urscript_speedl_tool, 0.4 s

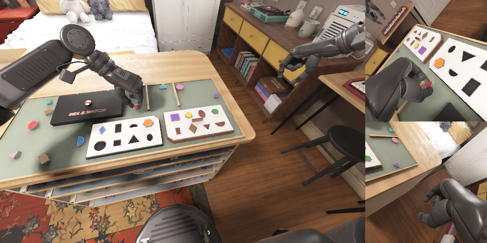R 371 274 404, 0 100 0, -61 1 79, 16, tips 15 25 124, 15 69 126, 6 43 74, -10 40 66, -21 39 60. L -158 362 341, 0 100 0, -99 0 11, 1, tips 15 -36 124, 16 -59 126, 7 -45 63, -10 -42 56, -22 -41 51. Base. Camera 417, 3 80 60, 100 -3 0

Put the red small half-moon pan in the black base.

speedl(in_tool([0.000, 0.000, 0.000, 0.00, 0.00, 0.00]), a=5) # right
rq_move(212) # right
set_thumb([0.000, 0.000, 0.000]) # right
set_index([0.000, 0.000, 0.000]) # right
set_middle([0.000, 0.000, 0.000]) # right
set_ring([0.000, 0.000, 0.000]) # right
set_little([0.000, 0.000, 0.000]) # right
speedl(in_tool([0.075, -0.014, 0.000, 0.01, -0.02, 1.21]), a=5) # left
rq_move(255) # left
set_thumb([0.000, 0.000, 0.000]) # left
set_index([0.000, 0.000, 0.000]) # left
set_middle([0.000, 0.000, 0.000]) # left
set_ring([0.001, -0.004, -0.002]) # left
set_little([-0.001, -0.002, 0.000]) # left
set_base([0.000, 0.000, 0.000])
